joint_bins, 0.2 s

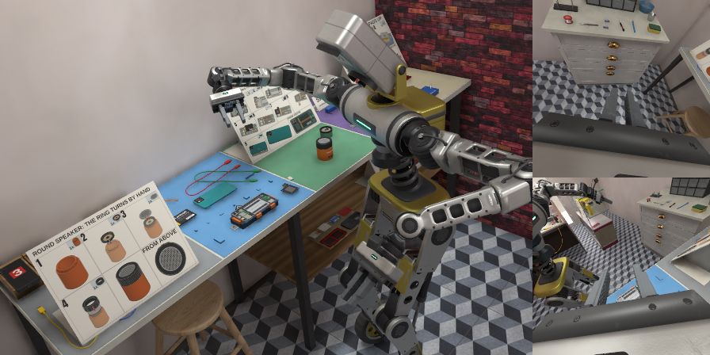R joints 48 83 -31 88 -33 90 -71, 395 -339 335, 10 89 -44, 99 -11 0, 42. L joints 56 104 -65 122 -125 34 48, 450 453 227, 80 7 -59, 9 -100 0, 14. Torso joints 436. Base. Camera 877 1229 1125, -28 -80 -53, -90 41 -13

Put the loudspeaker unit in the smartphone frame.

114 122 120 118 118 121 107 96 128 128 128 128 128 128 128 33 128 128 128 128
